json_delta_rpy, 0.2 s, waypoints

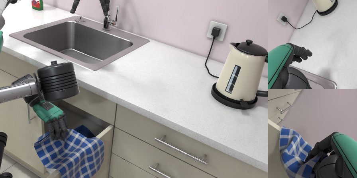R 378 -4 773, 22 -21 -95, 67 -67 31, 0, tips 8 53 117, 22 55 125, 2 64 128, -13 52 122, -28 54 109. L 486 187 1175, 0 0 -100, -100 0 0, 96, tips 15 12 123, 21 -106 124, 4 -106 125, -13 -107 122, -28 -104 102. Camera 361 -842 1485, 26 82 -51, 96 -23 13

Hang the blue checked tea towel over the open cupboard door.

{"right": {"position": {"x": 4.8, "y": -5.7, "z": -38.2}, "rotation": {"roll": -1.0, "pitch": -1.1, "yaw": 0.0}, "thumb": {"thumb_x": 11.7, "thumb_y": 23.4, "thumb_z": -14.2}, "index": {"index_x": -2.6, "index_y": -20.2, "index_z": -10.1}, "middle": {"middle_x": 2.8, "middle_y": -19.5, "middle_z": -9.0}, "ring": {"ring_x": 1.3, "ring_y": -6.4, "ring_z": -3.0}, "little": {"little_x": 0.5, "little_y": 0.4, "little_z": -0.1}}, "left": {"position": {"x": -0.3, "y": 0.1, "z": 0.1}}}
